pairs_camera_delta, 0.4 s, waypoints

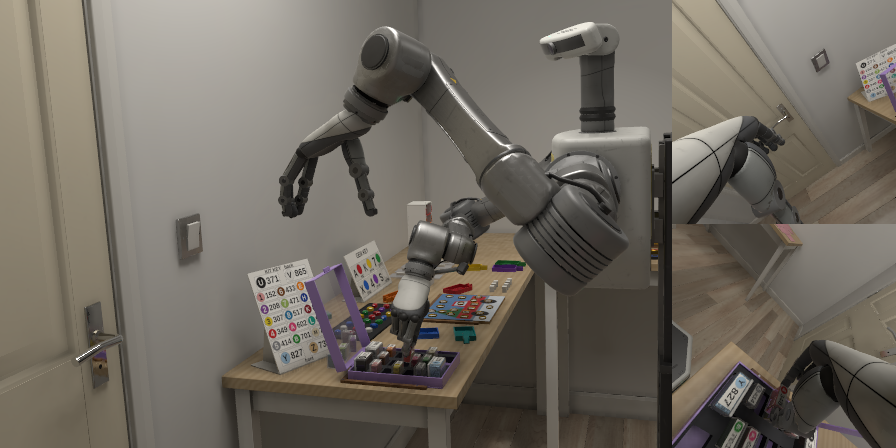R 159 262 1653, -7 93 36, -40 30 -87, 17, tips 15 28 134, 16 74 135, 7 48 68, -11 47 60. L -4 -25 1137, 6 99 16, 93 0 -38, 104, tips 9 10 133, 25 -112 135, 7 -113 135, -11 -113 131. Base. Camera 609, -6 -99 -16

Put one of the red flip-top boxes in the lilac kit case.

R: position x=+1 y=+11 z=+3 rotation rx=-0.2 ry=+0.0 rz=+0.0 grip=-15 thumb thumb_x=-2 thumb_y=+12 thumb_z=-3 index index_x=+2 index_y=-12 index_z=-3 middle middle_x=+0 middle_y=+0 middle_z=+1 ring ring_x=+0 ring_y=+0 ring_z=+0 | L: position x=+0 y=+0 z=+0 | base forward=+0 left=+0 turn_left=+0.0
